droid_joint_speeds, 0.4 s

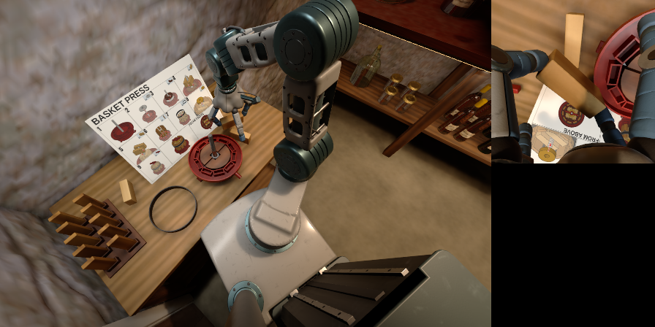R joints 56 -69 5 125 7 47 -76, 466 -96 140, 7 -7 -99, 11 99 -6, 82, tips 0 -50 157, 98 0 156, 0 51 157, -98 0 155. Torso joints 586. Base. Camera -5 129 739, 40 -25 -88, -52 -85 0

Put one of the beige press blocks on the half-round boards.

[-0.26, -0.14, -0.37, 0.17, -0.08, 0.26, 1.72, 0.58, 0.000, 0.000, 0.000, 0.000, 0.000, 0.000, 0.000, 0.000, 0.000, 0.000, 0.000, 0.000, 0.000, 0.000, 0.000, 0.000]
